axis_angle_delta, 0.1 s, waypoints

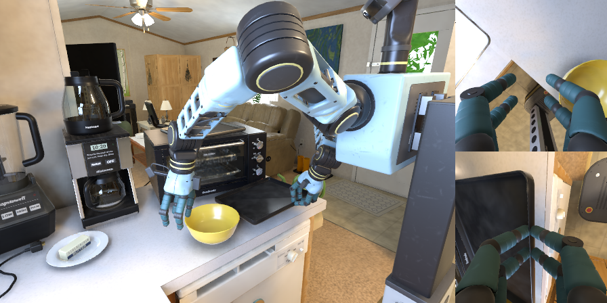R 280 43 980, 46 -1 -89, -89 1 -46, 0, tips 19 -8 130, 19 6 129, -19 6 129, -19 -7 131. L 301 520 1082, 12 11 -99, 67 -74 0, 40, tips 18 28 131, 19 -28 131, -19 -28 131, -19 28 131. Camera -244 761 1434, 77 -57 -29, -60 -80 -2

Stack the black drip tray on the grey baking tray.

right position: -1.4 -0.2 10.0; rotation: 0.13 0.97 -0.22 9.3; thumb: 0.0 2.8 -1.9; index: 0.0 -3.7 -3.0; middle: 0.0 -3.8 -3.2; ring: 0.0 4.0 -3.6
left position: 0.0 0.0 0.0; rotation: 0.77 -0.32 0.55 0.3; gripper: 4.1; thumb: 0.0 0.0 0.0; index: 0.0 0.0 0.0; middle: 0.0 0.0 0.0; ring: 0.0 0.0 0.0
